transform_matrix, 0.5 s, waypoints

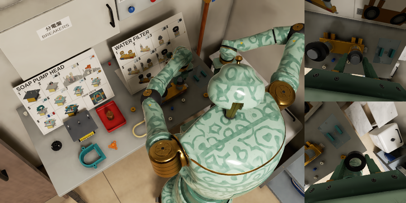R 382 -288 140, -2 0 -100, -31 -95 0, 56. L 477 -98 106, 0 0 -100, 0 -100 0, 46. Base. Camera -229 424 1502, 42 -21 -88, -49 -87 -2
right matrix: 0.951 -0.310 -0.015 0.382 -0.310 -0.951 0.001 -0.288 -0.015 0.004 -1.000 0.140; gripper: 0.056
left matrix: 1.000 0.000 -0.001 0.477 0.000 -1.000 0.004 -0.098 -0.001 -0.004 -1.000 0.106; gripper: 0.046
base: 0.000 0.000 0.000

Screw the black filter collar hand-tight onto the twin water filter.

right matrix: 0.992 -0.126 -0.013 0.391 -0.126 -0.992 0.002 -0.271 -0.013 0.000 -1.000 0.141; gripper: 0.046
left matrix: 1.000 0.000 -0.002 0.473 0.000 -1.000 0.005 -0.078 -0.002 -0.005 -1.000 0.146; gripper: 0.110
